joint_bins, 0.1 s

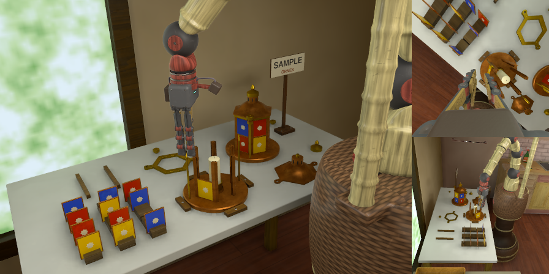R joints -43 6 32 102 -1 39 -2, 395 342 991, 1 0 -100, 71 -70 1, 21. Torso joints 257. Base. Camera -402 743 1444, 78 -45 -43, -52 -86 -5

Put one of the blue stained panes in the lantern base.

123 133 128 124 127 127 119 41 128 128 128 128
